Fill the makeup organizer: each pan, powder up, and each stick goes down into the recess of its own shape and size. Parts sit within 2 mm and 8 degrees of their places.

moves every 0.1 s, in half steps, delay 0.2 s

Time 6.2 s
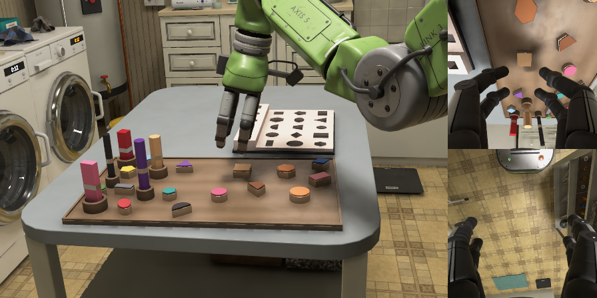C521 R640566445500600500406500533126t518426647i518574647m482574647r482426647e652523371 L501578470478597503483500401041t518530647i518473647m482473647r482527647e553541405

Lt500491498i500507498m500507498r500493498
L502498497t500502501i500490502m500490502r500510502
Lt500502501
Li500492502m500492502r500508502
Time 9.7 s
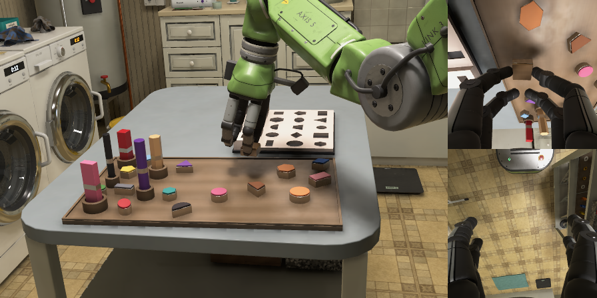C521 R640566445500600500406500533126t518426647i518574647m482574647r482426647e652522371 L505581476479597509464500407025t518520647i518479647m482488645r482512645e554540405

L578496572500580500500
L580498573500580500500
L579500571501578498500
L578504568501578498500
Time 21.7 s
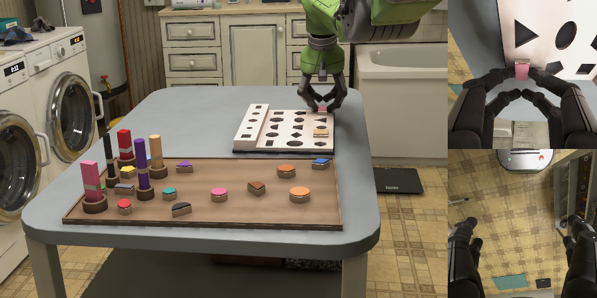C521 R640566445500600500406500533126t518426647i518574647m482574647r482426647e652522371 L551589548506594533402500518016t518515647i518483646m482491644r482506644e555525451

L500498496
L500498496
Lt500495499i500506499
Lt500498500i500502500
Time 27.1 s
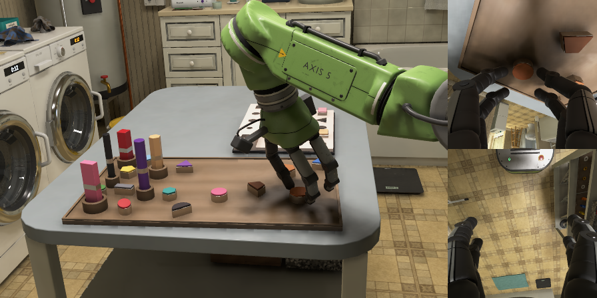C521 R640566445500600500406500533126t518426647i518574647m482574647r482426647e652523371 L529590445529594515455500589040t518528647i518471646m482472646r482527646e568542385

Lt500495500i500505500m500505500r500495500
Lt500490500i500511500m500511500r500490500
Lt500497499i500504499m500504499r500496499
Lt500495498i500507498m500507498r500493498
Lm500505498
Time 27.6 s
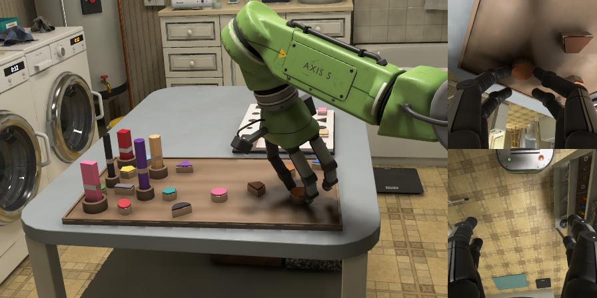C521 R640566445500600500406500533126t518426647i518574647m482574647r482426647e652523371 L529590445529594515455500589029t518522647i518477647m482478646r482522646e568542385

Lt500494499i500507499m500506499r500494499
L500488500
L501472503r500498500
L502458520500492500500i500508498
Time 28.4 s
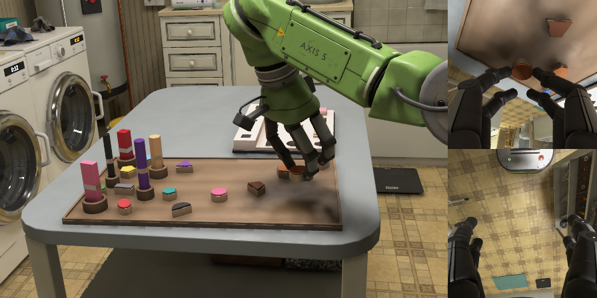C521 R640566444500600500406500533126t518426647i518574647m482574647r482426647e652523371 L529581451528595517448500586028t518521646i518477647m482485644r482515644e565540387

L507494625503454499500
L508498623503454499500
L506500622502456501500
L506506611502460501500
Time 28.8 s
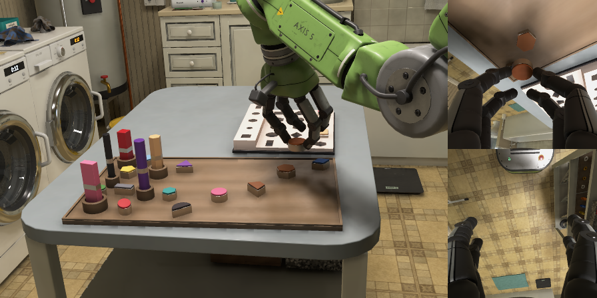C521 R640566445500600500406500533126t518426647i518574647m482574647r482426647e652523371 L530579476522595524425501566028t518521646i518477647m482485644r482515644e557540397

L506514595503464502500
L506520569503472502500
L502522543503482502500
L499518521502490501500
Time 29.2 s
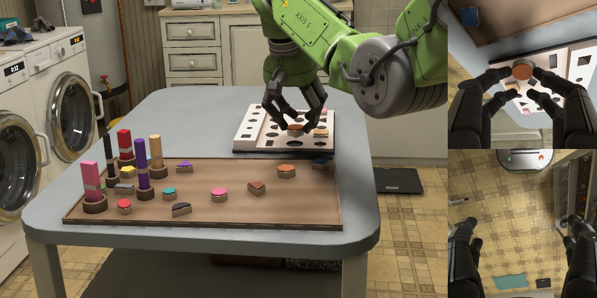C521 R640566445500600500406500533126t518426647i518574647m482574647r482426647e652523371 L531581499514595528410501544028t518521646i518477647m482485644r482515644e552539410

hold
hold
hold
L501498498502500501500
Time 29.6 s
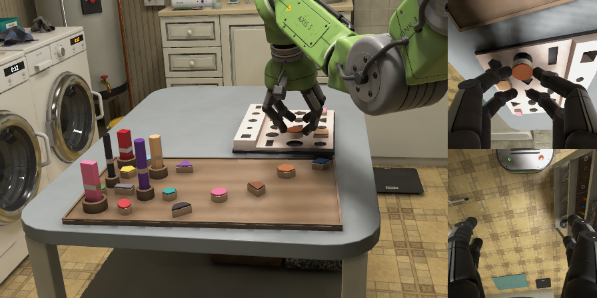C521 R640566445500600500406500533126t518426647i518574647m482574647r482426647e652523371 L531584503512595529408500538028t518521646i518477647m482485644r482515644e552539414

L501500498500500500500
L503510499488500504500
L502520501478500510500
L502518501481500508500
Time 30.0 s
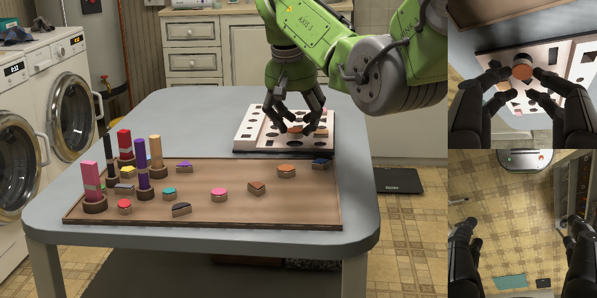C521 R640566445500600500406500533126t518426647i518574647m482574647r482426647e652523371 L531585503512595529408500538028t518521646i518477647m482485644r482515644e552539414

L502512501492500505500
L502504501
L502500501
L501498498507500497500
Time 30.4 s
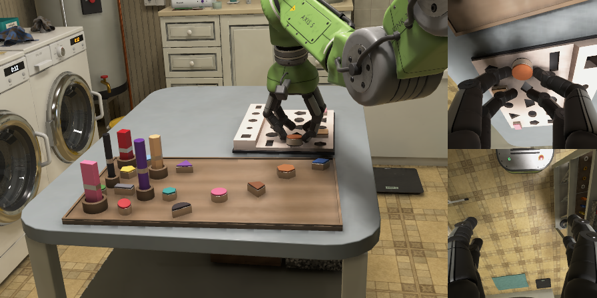C521 R640566445500600500406500533126t518426647i518574647m482574647r482426647e652523371 L531589504507598519408500538028t518521646i518477647m482485644r482515644e551538419

L500500496513500494500
L500500493516500493500
L498498492516500493500
L500498493512500496500
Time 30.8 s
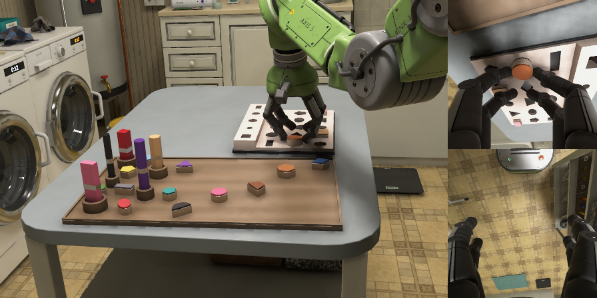C521 R640566445500600500406500533126t518426647i518574647m482574647r482426647e652523371 L531589504510597524408500538028t518521646i518477647m482485644r482515644e552539417

L500498496
hold
hold
Lt500498499i500504499
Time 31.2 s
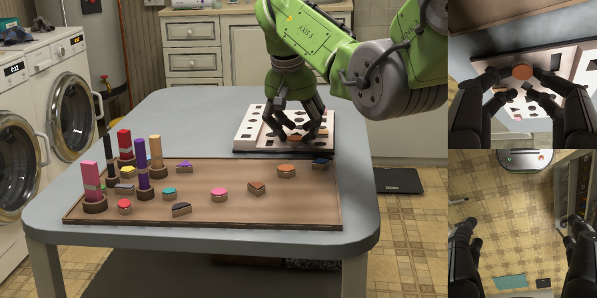C521 R640566445500600500406500533126t518426647i518574647m482574647r482426647e652523371 L531589503512594530408500538028t518522646i518478646m482485644r482515644e552541413

Lt500501500i500501500
Li500499500m500499500r500501500
Lt500501500i500498500m500498500r500502500
Lt500502500i500497500m500497500r500503500
Lt500503500i500497500m500496500r500504500
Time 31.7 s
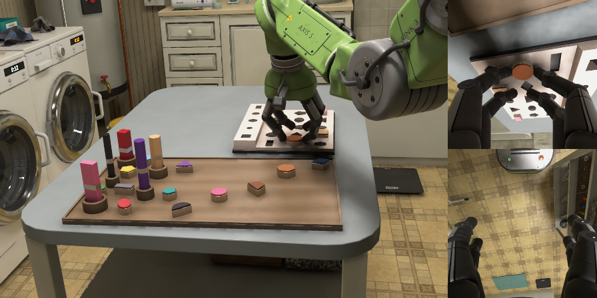C521 R640566445500600500406500533126t518426647i518574647m482574647r482426647e652523371 L531589503512595530408500538030t518523647i518477647m482485644r482515644e552541413

Li500496500
Li500496500
Li500496500
Lm500499500r500501500
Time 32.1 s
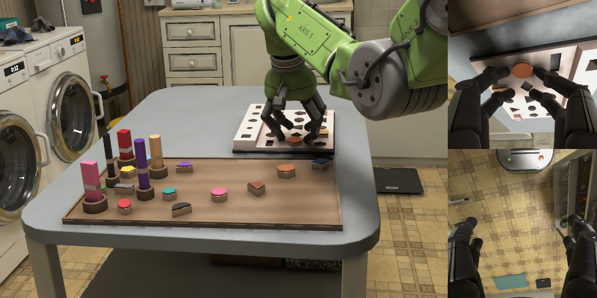C521 R640566445500600500406500533126t518426647i518574647m482574647r482426647e652523371 L531589503512595530408500538036t518526647i518474646m482481644r482519644e552541413

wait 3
L501496498
L502486497
L500472496i500502501m500497501r500503501
L495456485497492501500i500503500m500495501r500505501
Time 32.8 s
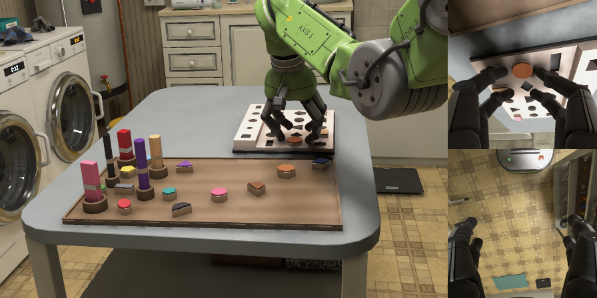C521 R640566445500600500406500533126t518426647i518574647m482574647r482426647e652523371 L531589503512595530408500538039t518526647i518471646m482480645r482520645e552541413

L486446468496484502500m500495502r500505502
L476452443495470501500r500504501
L461470416490456501500m500498501
L452488397486446501500
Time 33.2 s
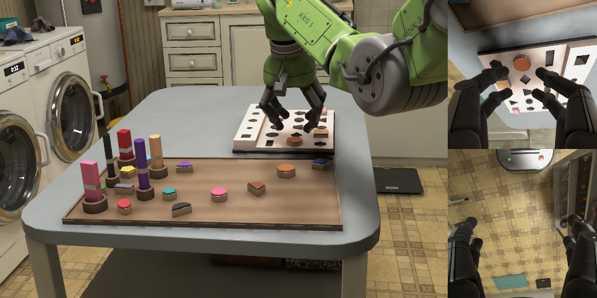C521 R640566445500600500406500533126t518426647i518574647m482574647r482426647e652523371 L530582501511595530406500535037t518526647i518473647m482477645r482523645e552539412

L447498389486440501500m500499500
L446504388484440500500
L446508388485440498500
L451514399486446496500
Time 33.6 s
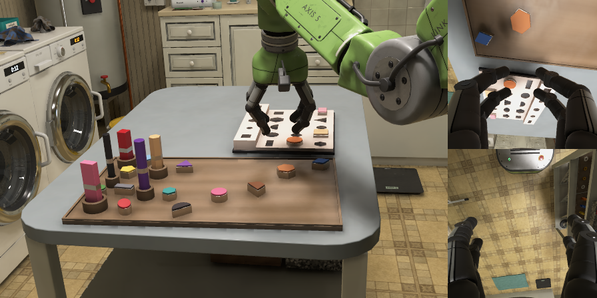C521 R640566444500600500406500533126t518426647i518574647m482574647r482426647e652523371 L520577481500597524400500498037t518526647i518473646m482474647r482526646e556538401

L459522413488454497500
L470526433491466499500
L480526455494478499500
L491520476496488500500
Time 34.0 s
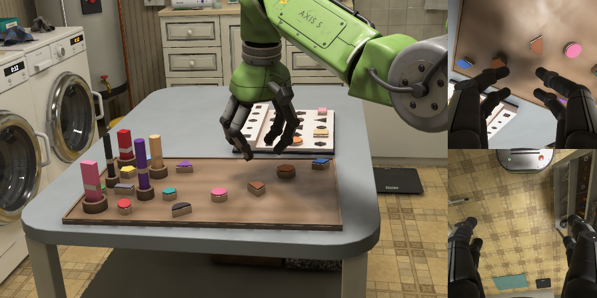C521 R640566445500600500406500533126t518426647i518574647m482574647r482426647e652523371 L510580460495599514408501461037t518526647i518473646m482474647r482526646e560537393

L496510491
hold
hold
hold
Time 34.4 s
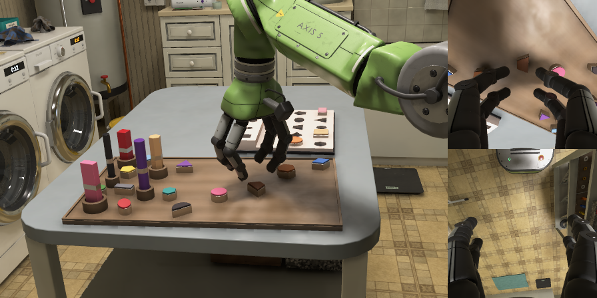C521 R640566445500600500406500533126t518426647i518574647m482574647r482426647e652523371 L507584454494599511413500451037t518526647i518473646m482474647r482526646e561538391

L501508498t500496500i500504500m500504500r500496500
L501518498t500496499i500505499m500505499r500495499
L501518498t500498500i500501500m500502500r500499500
L501512498t500499500i500501500m500502500r500499500
L501510498t500496499i500506499m500506499r500495499
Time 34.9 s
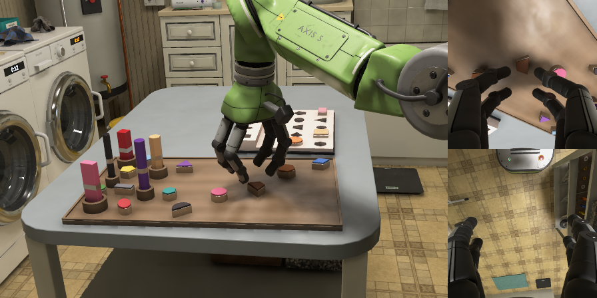C521 R640566445500600500406500533126t518426647i518574647m482574647r482426647e652523371 L507586454494599510413500451031t518523646i518476646m482476646r482523646e561538391

L499512497t500499500i500501500m500501500r500499500
L499510497t500496499i500505499m500505499r500495499
L501506498t500501501i500498501m500498501r500502501
L501504498
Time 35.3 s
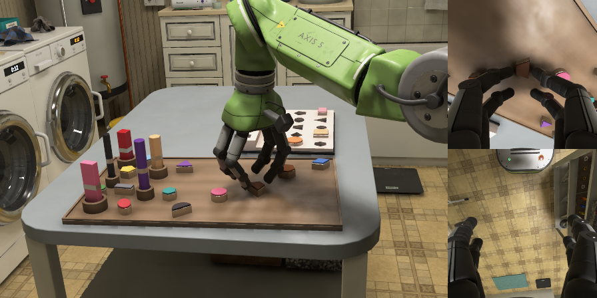C521 R640566445500600500406500533126t518426647i518574647m482574647r482426647e652523371 L507589454494599510413500451025t518521646i518479646m482480646r482521646e561539391

hold
Lt500501500
hold
Lt500497500i500503500m500503500r500498500
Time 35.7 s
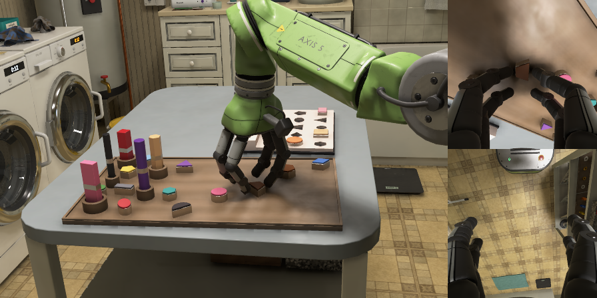C521 R640566445500600500406500533126t518426647i518574647m482574647r482426647e652523371 L507590454494599510413500451027t518522647i518478647m482479647r482522646e561539390

Lt500492500i500508500m500505500r500492500
L501498498t500495500i500510500m500506500r500490500
Lt500495500i500505500m500506500r500495500
Lt500500499i500500499m500506500r500495500
Lt500495498i500505497m500504498r500497498
L501496498t500493497i500510496m500506497r500494497
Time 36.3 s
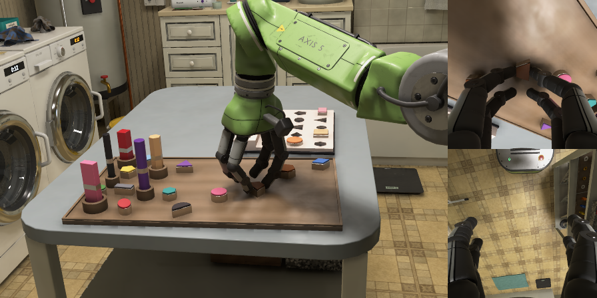C521 R640566445500600500406500533126t518426647i518574647m482574647r482426647e652523371 L507590454494599510413500451017t518517647i518484647m482484647r482514647e561539390

L502478501500496500500t500494498
L504460509500488500500i500509498
L509448531500466500500
L516448551501444498500
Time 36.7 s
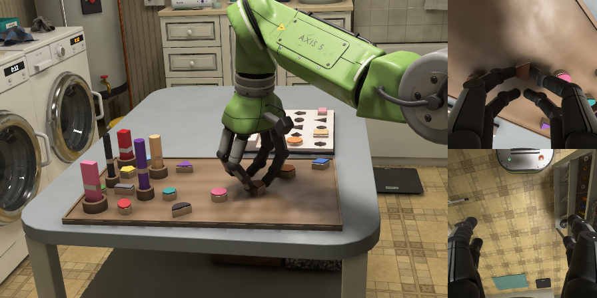C521 R640566445500600500406500533126t518426647i518574647m482574647r482426647e652523371 L507589455494599510413500450016t518516646i518484646m482491644r482509644e561539391

L520456568501428498500
L523470574500418500500
L525482575500414500500
L527490576502412501500
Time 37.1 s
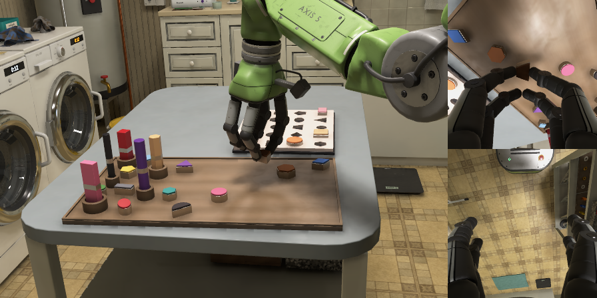C521 R640566444500600500406500533126t518426647i518574647m482574647r482426647e652523371 L510579464491599508436500423016t518516646i518484647m482492644r482508644e557534397

L529494576503412499500
L532496575503414499500
L533496573503414499500e488474574
L535498574503412499500
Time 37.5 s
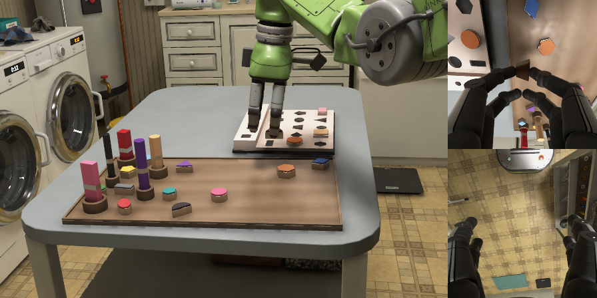C521 R640566445500600500406500533126t518426647i518574647m482574647r482426647e652523371 L515577480487599500493499400016t518516646i518484647m482492644r482508644e553528410

L536500575503412499500
L536502575502414501500
L539508575502414501500
L539514575503416499500
